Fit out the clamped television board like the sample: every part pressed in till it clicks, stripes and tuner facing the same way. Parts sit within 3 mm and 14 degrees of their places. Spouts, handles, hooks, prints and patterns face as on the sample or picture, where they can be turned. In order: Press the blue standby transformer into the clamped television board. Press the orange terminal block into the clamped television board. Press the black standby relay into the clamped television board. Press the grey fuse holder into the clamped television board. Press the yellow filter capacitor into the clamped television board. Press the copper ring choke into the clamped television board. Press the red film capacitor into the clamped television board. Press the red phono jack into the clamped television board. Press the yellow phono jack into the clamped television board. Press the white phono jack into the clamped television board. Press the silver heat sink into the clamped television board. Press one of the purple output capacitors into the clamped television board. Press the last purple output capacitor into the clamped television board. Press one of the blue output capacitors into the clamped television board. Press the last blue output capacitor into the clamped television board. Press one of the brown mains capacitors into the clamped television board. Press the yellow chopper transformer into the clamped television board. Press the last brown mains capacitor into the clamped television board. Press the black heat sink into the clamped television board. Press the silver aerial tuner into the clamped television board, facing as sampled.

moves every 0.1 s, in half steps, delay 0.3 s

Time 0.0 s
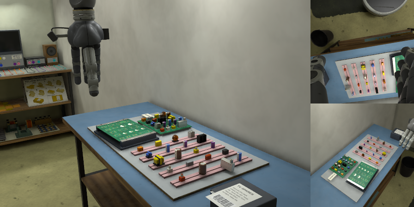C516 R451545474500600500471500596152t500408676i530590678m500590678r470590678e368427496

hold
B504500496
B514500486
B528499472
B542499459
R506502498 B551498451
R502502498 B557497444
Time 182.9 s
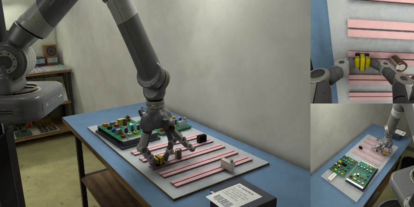C516 R500615493503600502586496551029t500473676i530625657m500525678r470619662e451460505

Rt500524491i500492506m500465484r500492506
R500496500i500492506r500492506
R500486500t500523491i500492505r500494504
R500472500i500492505r500494504
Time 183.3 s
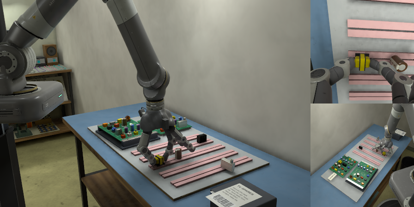C516 R500615493503600502586496551026t500474675i530616664m500523677r470615665e451460505

R497452509i500492505r500495503
R492430521i500492505r500495503
R486428546500498500500i500492505r500496502
R476448574i500494503r500496502
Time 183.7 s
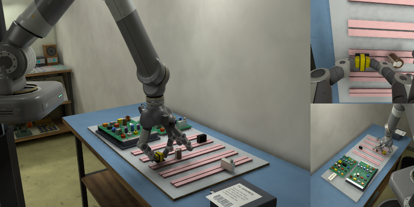C516 R499609494503600502586496551026t500474675i530606670m500523677r470607670e447456507

R471472592500498500500r500496502e457476550
R469488601r500496502
R470496603500498500500i500498501r500496502
R469500601502498499500
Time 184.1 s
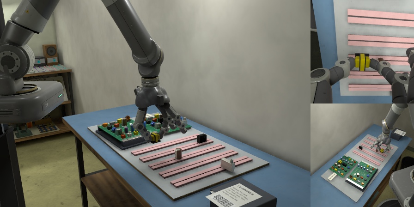C516 R495598508504600502585495552026t500475675i530598675m500523677r470602673e435448515

R467502601502498499500i500497501r500497501
R468500603502498499500
R468498603502498499500r500497501
R468500603502498499500
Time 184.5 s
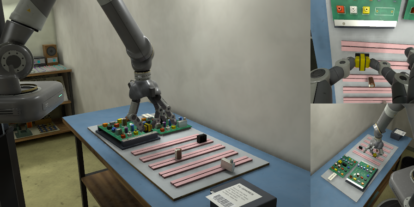C516 R488597531505600503585495553026t500475675i530596676m500523677r470598675e429447525

R470500603502496499500
R470500603
R470506595501498498500
R473520583e486518552
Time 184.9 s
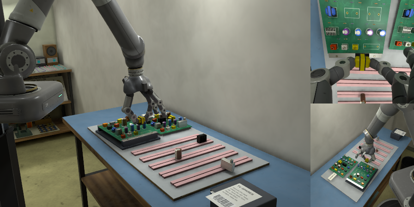C516 R481597554505600504584494555026t500475675i530594676m500523677r470596676e424447534

R482528560
R491530532
R497524511
R500516500
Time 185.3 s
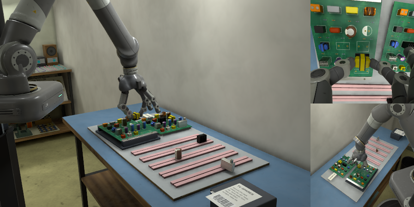C516 R475601572506600503583493555026t500475675i530594676m500523677r470596676e421451545

R500508500
R499504498
R499500498
hold
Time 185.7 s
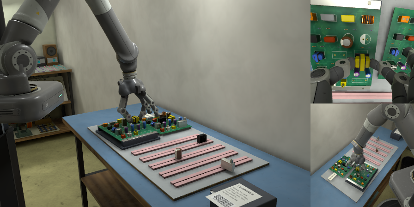C516 R475605574506600504583493555026t500475675i530594676m500523677r470595676e423453547

hold
R500508500499500504500
R500514500498500507500
R502514499497500505500
R502508499
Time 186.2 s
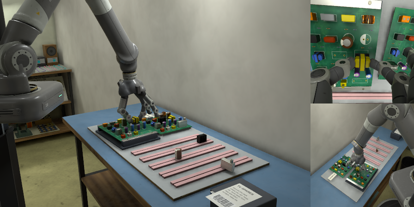C516 R475605573506600504583493555026t500475675i530594676m500523677r470595676e424453547

R500506500
R500506500
hold
hold
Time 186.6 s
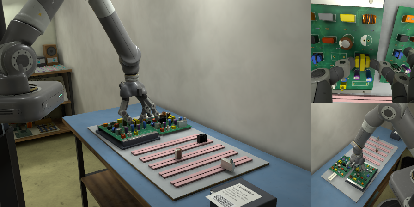C516 R475608573503600503583496555026t500475675i530594676m500523677r470595676e426455549

hold
R499508498
R498518499
R498524499
